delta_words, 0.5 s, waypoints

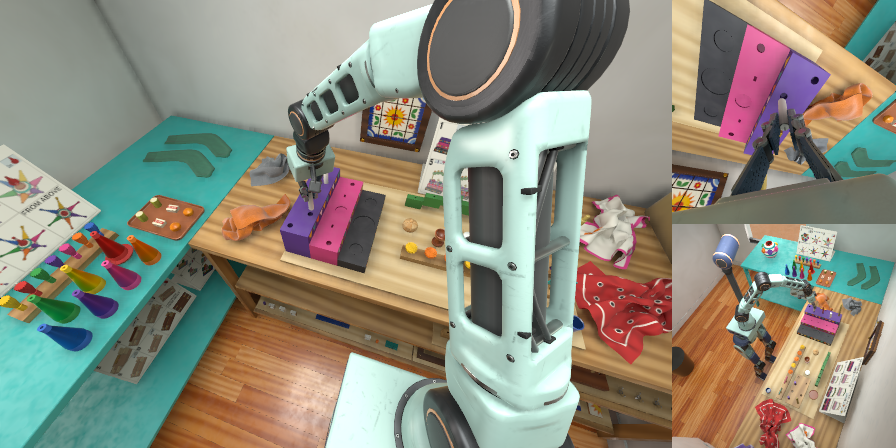R -73 525 519, -10 96 25, -91 1 -41, 15. Base. Camera 751, 0 79 61, 100 0 0

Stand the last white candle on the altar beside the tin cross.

R left 6 down 19 away 2 tipaway 0 close 14 B500500500
